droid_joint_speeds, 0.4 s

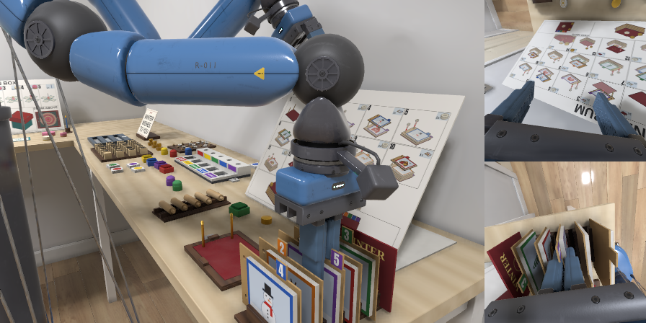R joints 7 39 50 0 -89 -138, 651 -288 85, 0 0 -100, -75 -66 0, 7. L joints -13 29 102 4 -100 47, 648 71 299, 49 -18 -85, -42 81 -41, 94. Torso joints 794. Base. Camera 632 -674 317, -18 95 -26, 98 18 -2

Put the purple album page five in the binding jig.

[0.00, -0.03, 0.28, 0.00, -0.25, 0.00, 0.93, 0.00, 0.00, 0.00, 0.00, 0.00, 0.00, 0.00, 0.000, 0.000, 0.000, 0.000]
